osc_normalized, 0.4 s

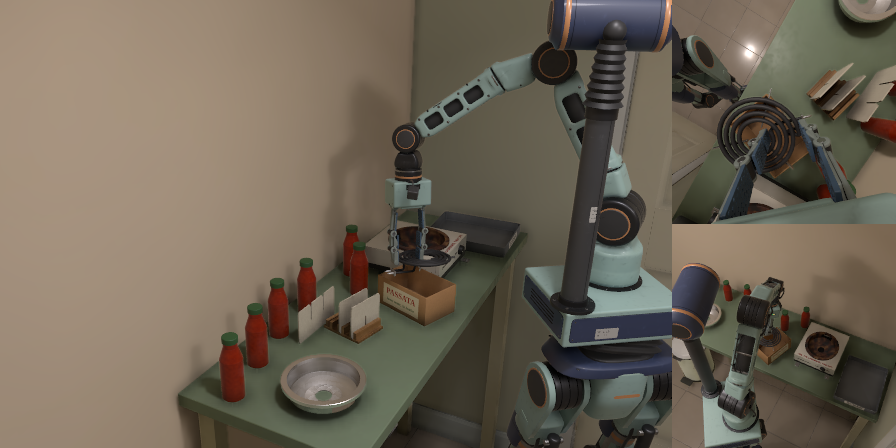R 202 419 161, -15 1 -99, -16 99 3, 50. Base. Camera -1225 791 851, 91 -13 -39, -14 -99 0

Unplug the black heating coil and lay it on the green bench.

[-0.563, 0.193, 0.001, 0.081, 0.059, 0.400, 0.54, 0.000, 0.000, 0.000]
